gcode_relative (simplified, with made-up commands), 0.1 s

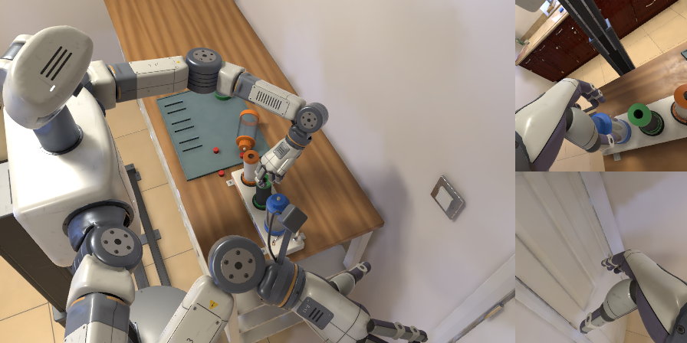R 435 -503 666, 88 0 -48, 6 -99 12, 96, tips 15 -12 123, 21 106 124, 4 106 125, -13 107 122, -28 104 102. L 508 31 233, 1 0 -100, 98 19 1, 58, tips 15 -10 124, 23 -83 126, 6 -83 125, -10 -40 66, -21 -39 59. Base. Camera 183 -637 1269, 23 54 -81, 93 -37 1

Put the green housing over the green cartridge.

T2 G91 G1 X4.4 Y15.4 Z1.7 A-0.2 B0.1 C4.0 S58.3
